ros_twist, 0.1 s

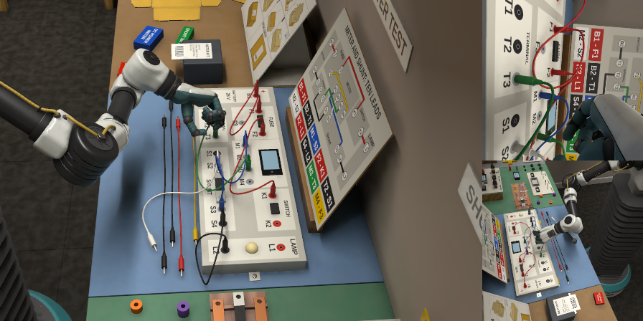R 277 -639 112, -54 -50 -68, 72 -70 -5, 8, tips 18 30 106, 18 64 107, 6 43 74, -10 40 67, -21 39 60. Base. Camera -842 -873 1131, 71 10 -69, 17 -98 3

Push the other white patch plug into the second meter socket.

twist: {linear: {x: 0.010, y: 0.006, z: 0.043}, angular: {x: 0.37, y: 0.48, z: 0.36}}
gripper: {position: 0.008}
thumb: {thumb_x: 0.000, thumb_y: 0.000, thumb_z: 0.000}
index: {index_x: 0.000, index_y: 0.000, index_z: 0.000}
middle: {middle_x: 0.000, middle_y: 0.000, middle_z: 0.000}
ring: {ring_x: 0.000, ring_y: 0.000, ring_z: 0.000}
little: {little_x: 0.000, little_y: 0.000, little_z: 0.000}
cmd_vel: {linear: {x: 0.000, y: 0.000}, angular: {z: 0.00}}
